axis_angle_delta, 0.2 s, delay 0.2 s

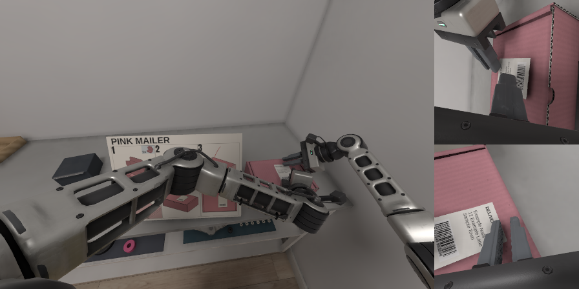R 561 -196 94, 23 66 -72, 95 2 32, 12. L 464 -193 119, 84 -18 -50, -51 2 -86, 0. Base. Head 10 42. Camera 122 15 544, 73 13 -67, 17 -98 0

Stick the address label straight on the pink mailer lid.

right position: 0.1 0.0 -0.2; rotation: -0.73 -0.65 -0.21 0.1; gripper: 1.2
left position: 3.8 0.6 -0.4; rotation: 0.49 0.80 -0.34 12.9
base: 0.0 0.0 0.0
head: -0.1 0.0
